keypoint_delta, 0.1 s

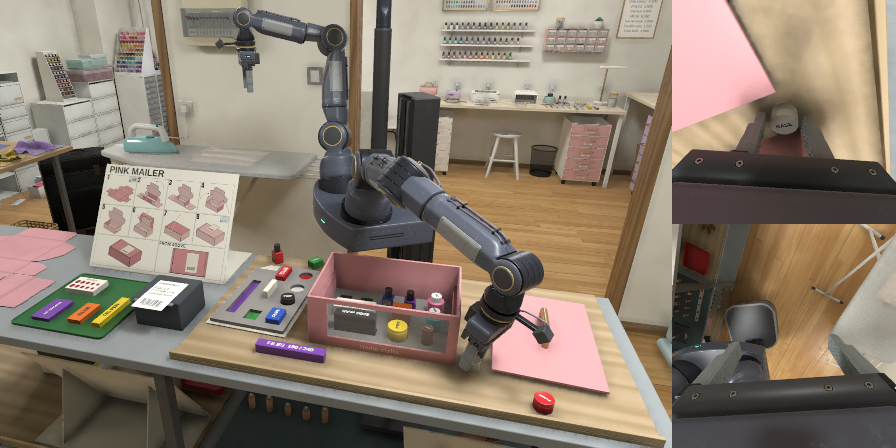R -313 221 1741, 0 100 0, -27 0 96, 110. L 275 619 757, -17 97 19, -73 0 -68, 45. Base. Camera 655, 0 40 92, 100 0 0

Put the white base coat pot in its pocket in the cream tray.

R500500500500500500500500500 L500500500529500527470500472 B500500500
